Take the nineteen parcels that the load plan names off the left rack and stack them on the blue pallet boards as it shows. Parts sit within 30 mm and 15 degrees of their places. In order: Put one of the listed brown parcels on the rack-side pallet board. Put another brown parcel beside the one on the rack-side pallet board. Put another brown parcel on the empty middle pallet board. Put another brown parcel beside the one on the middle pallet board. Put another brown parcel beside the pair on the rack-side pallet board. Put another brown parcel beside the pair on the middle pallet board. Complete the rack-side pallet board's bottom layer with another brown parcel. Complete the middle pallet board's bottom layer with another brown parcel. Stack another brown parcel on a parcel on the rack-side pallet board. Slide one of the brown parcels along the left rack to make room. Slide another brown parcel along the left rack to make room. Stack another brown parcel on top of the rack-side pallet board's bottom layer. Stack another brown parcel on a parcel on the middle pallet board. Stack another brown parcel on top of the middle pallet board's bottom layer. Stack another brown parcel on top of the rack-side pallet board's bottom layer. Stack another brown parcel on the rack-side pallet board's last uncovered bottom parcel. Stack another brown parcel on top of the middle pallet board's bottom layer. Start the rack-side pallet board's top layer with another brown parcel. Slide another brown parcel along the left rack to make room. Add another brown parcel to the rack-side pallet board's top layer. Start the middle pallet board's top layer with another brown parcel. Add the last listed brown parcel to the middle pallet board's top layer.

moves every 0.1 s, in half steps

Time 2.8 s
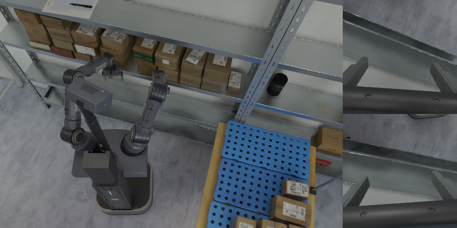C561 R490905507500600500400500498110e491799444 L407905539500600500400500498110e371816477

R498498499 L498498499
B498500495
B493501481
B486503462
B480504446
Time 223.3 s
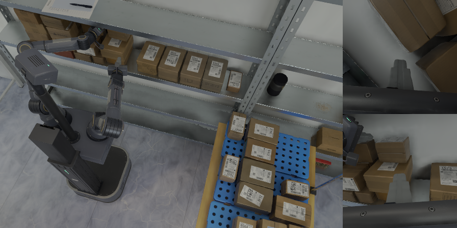C561 R429830526498517598600504501000e436800393 L400822588540524588429569513000e302803518

R501524520488508504500 L475530490519526557500
R505526528486510503500 L478546500519526557500
R508528530486510503500 L481552504520526555500
R510528531484510501500 L481556504520526555500e482502498
R510526538486508503500 L482552505519524554500e486504500
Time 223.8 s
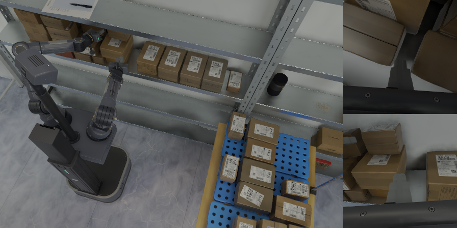C561 R431836533505528596600507493000e428791404 L395833589546530584412528538000e296801514

R511518558489506502500 L486538503513518541500
R511510580494504501500 L490522500507512525500
R511504600 L496508499503506509500
R512500610
R511496614
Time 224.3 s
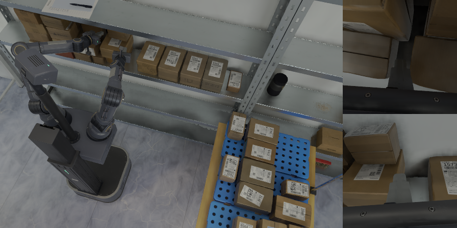C561 R434839558508534594599507489000e435787429 L393839590548533581413507548000e294802514

R509496611
R506498591
R504498566
R502494533
R498494511
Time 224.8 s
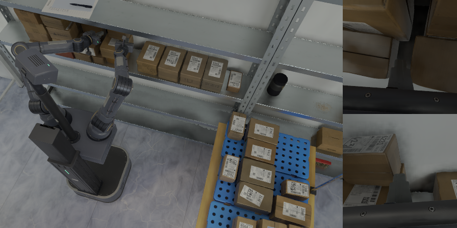C561 R436839576507534594599507490000e445792449 L394839589548533581413507548000e294801514

hold
hold
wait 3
L501500498
hold
hold
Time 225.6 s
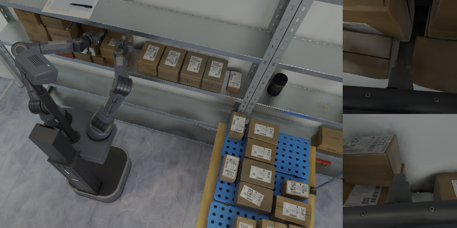C561 R436839576507533594599507490000e445792449 L394839589548534581413507548000e295802514

hold
R505498513 L508498513
R513498531 L518498530
R513500545 L523500540
R505500542 L521498536
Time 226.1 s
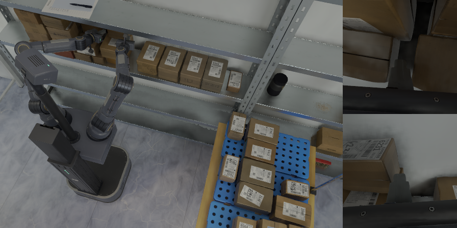C561 R438839582507534594599507490000e446793454 L397839595548534581413507548000e298804518

R491496528 L518496520
R482496512 L519496501
R478496504 L516498491
R479496503500500500500 L513498492
R479496503 L513498492
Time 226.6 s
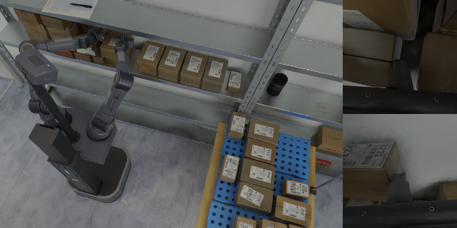C561 R436839586509534594599507488000e445794458 L400839598546534582412507547000e302806520

hold
hold
hold
R480498501 L512498489
R480496501 L515496489
R478492500 L513492487
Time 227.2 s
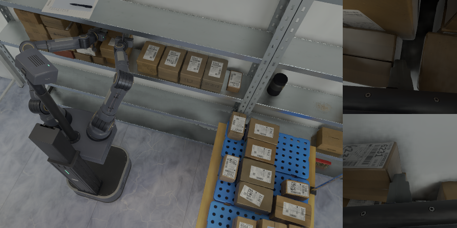C561 R436839587510534594599506487000e445794459 L401839598545534582411507546000e302806520

R478486497 L513486485
R476478489 L510480475
R474474475 L507476461
R466480450 L500480437e483482479
R461486430 L495486419e475478469
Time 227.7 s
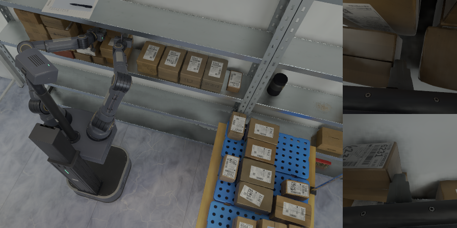C561 R434836581510534593599506487000e443791453 L399836593545534583411507546000e300802517

R459490418 L491490407e474472460
R458492416 L491492404e476472457
R461492430 L493494418
R466494447 L498496436
R474496475 L505496460
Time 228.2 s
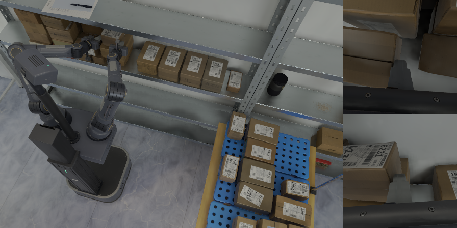C561 R429834563511534594599506487000e438787436 L394834574545534583411507546000e294796506

R480498491
hold
hold
hold
hold
B495494500
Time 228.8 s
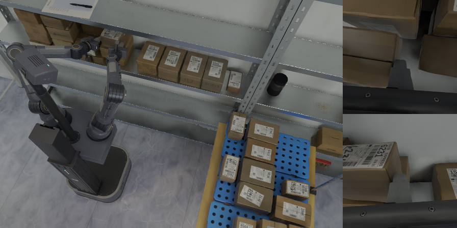C561 R429834562510534593599506487000e438787434 L394834573545534583411507546000e294795505

B486485500
B475474500
B466465500
B459457500
B457455500
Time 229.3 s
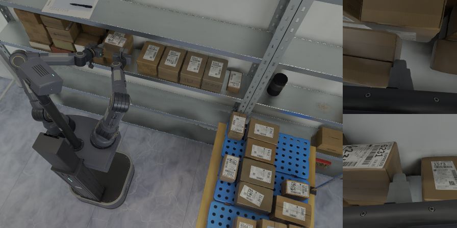C561 R439834545511534593599506487000e447787418 L404834556545534583411507546000e304795489

B456454499
B459457499
B465462500
B472470500
B481480500
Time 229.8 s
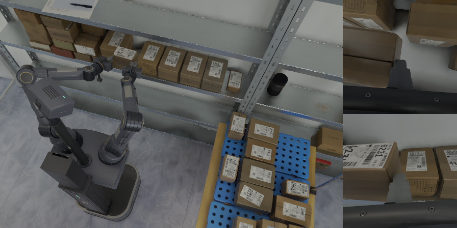C561 R454834522511534594599506487000e463787394 L418834533545534583411506546000e319795465

hold
hold
hold
hold
hold
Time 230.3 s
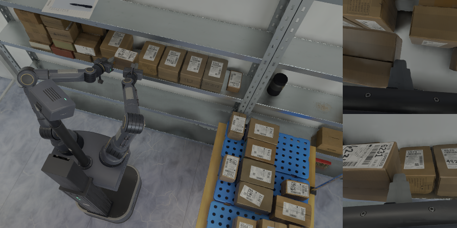C561 R455834519511534593599506487000e464787392 L420835531545534582411507546000e320795463

hold
hold
hold
hold
B500499499
B501498497
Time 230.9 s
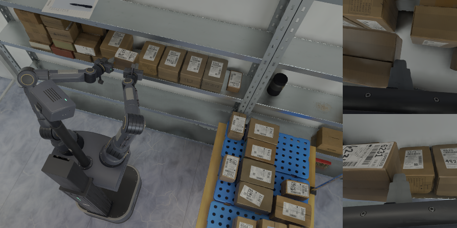C561 R456834519511534593599506486000e464787391 L421834530545534582411507546000e320795463

B501496494
B502495491
B502493489
B503492487
B503491486
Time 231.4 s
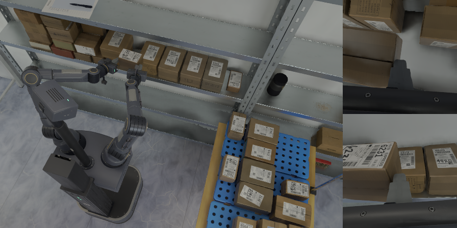C561 R463834516514534593598506483000e467787389 L428834529548534581413507549000e326795465

B503490484
B503490484
B503490484
B503490484
B503490485
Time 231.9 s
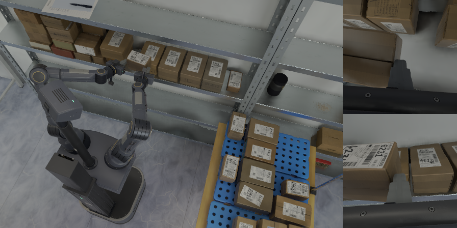C561 R475834512519534592597506478000e472787384 L441834526552534578416507554000e335795468

B503491486
B503492487
B502493489
B502494491
B501496493
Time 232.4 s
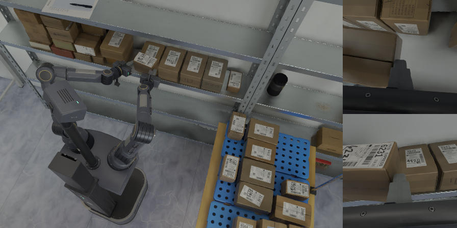C561 R485834507523534591596506473000e476787380 L451834523556534576418507557000e343795470

B501497496
hold
B501499498
B501498496
R481496504 B501496493
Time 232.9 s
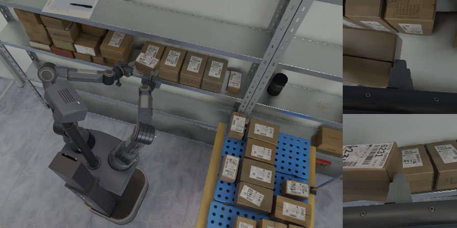C561 R487834506524534591596506472000e477787379 L454834523557534575419507558000e345795471

B502494491
B502493489
B503491487
B503491485
B503490484
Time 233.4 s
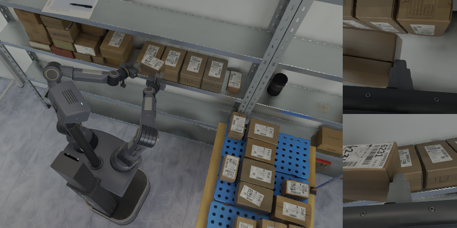C561 R496834502528534590595506468000e480787376 L463834520560534573421507562000e352795472

B503490484
B503490485
B503490484
B503490485
B503491486
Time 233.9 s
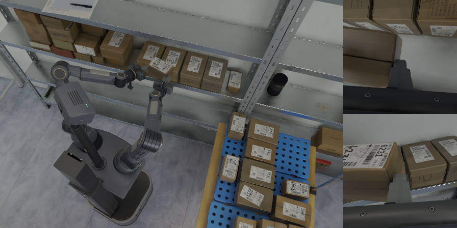C561 R507834495533534588593506463000e485787370 L476834515564534569425507566000e362795474

B503493489
B502494490
B501495493
B501497495
hold
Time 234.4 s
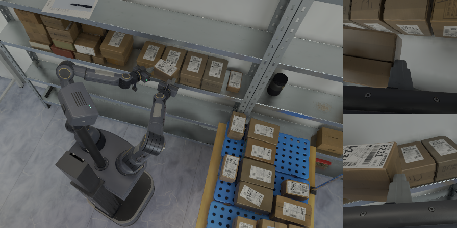C561 R513834492535534587592506460000e487787367 L482834512566534567427507568000e368795474

B500499498
B500498497
B501496494
B502494491
B503493489
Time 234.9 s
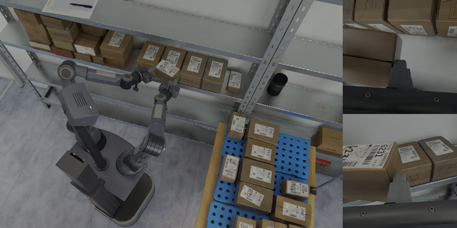C561 R516834490537534587591506459000e488787365 L485834511567534566428507569000e371795475

L510496485 B503492487
B503491486
B503490485
B503490484
B503490483
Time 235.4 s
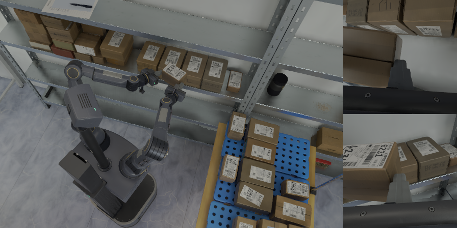C561 R526834483541534584589506454000e492787360 L497834505570534563432507573000e380795475

B503490484
B503490485
B503491487
B502492488
B502494490
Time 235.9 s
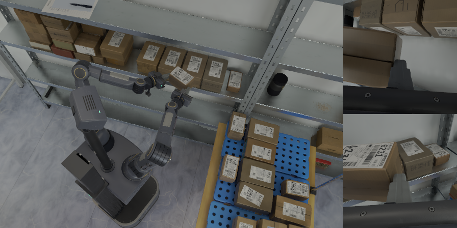C561 R536834475546534582586506450000e495787355 L508834499573534559436507576000e389795475

B502495492
B501497495
hold
B500499498
B501498497
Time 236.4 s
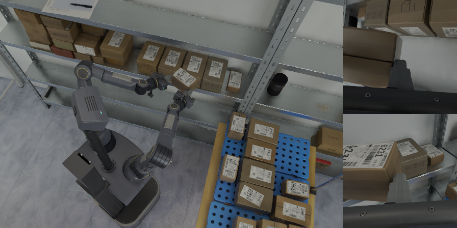C561 R539834472547534581585506448000e496787353 L511834497574534558437507577000e392795475

B501496494
B502495492
B502493490
B503492488
B503491486
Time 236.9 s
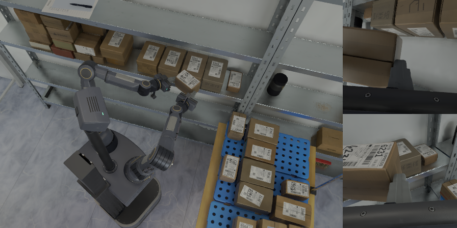C561 R544834468550534580584506445000e497787349 L517834493576534555439507579000e398795475

B503491485
B503490484
B503490483
B503490484
B503490485
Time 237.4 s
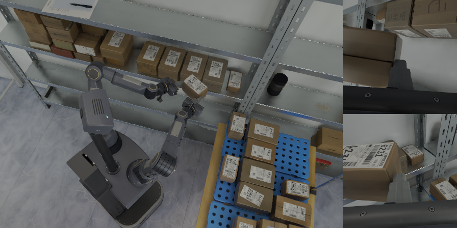C561 R554834459554534577580506441000e500787343 L528834485579534551444507583000e408795474

B503491486
B503492487
B502494490
B502494492
B501496494
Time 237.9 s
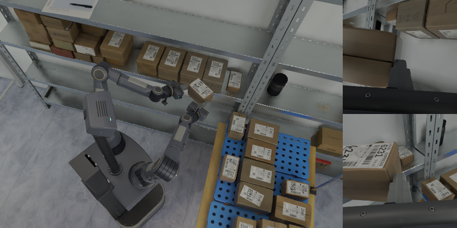C561 R560834452557534575578506438000e502787338 L536834479581534548448507585000e415795473

hold
B500499498
B501498497
B501497495
B502495492
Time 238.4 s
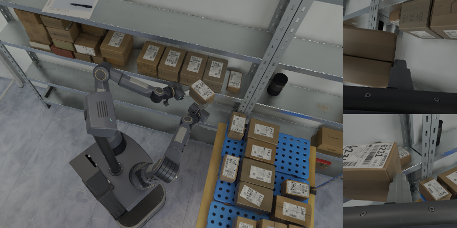C561 R562834450558534574577506437000e503787337 L538834478582534547449507585000e418795473

B502493490
B503492487
B503491486
B503490485
B503490484
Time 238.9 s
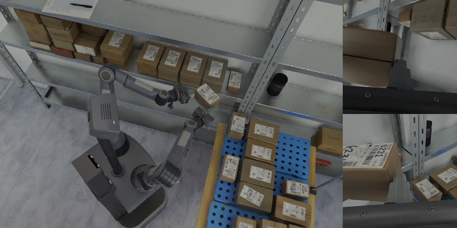C561 R568834442561534572574506434000e504787332 L545834471584534543452507588000e426795471

B503490484
B503491485
B503491486
B502492487
B502493489
